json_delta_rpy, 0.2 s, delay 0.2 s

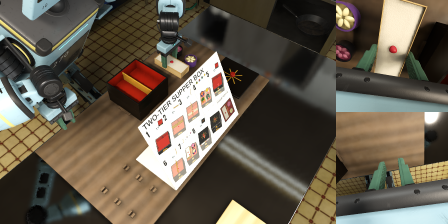R 358 -289 188, 0 1 -100, -17 -99 -1, 26. L 476 214 100, 0 1 -100, -18 -98 -1, 58. Base. Camera 916 -600 1000, -28 51 -81, 88 48 0

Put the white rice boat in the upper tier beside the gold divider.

{"left": {"position": {"x": -10.9, "y": -28.1, "z": 29.3}, "rotation": {"roll": -0.1, "pitch": 0.0, "yaw": 0.5}, "grip": 0.44}}
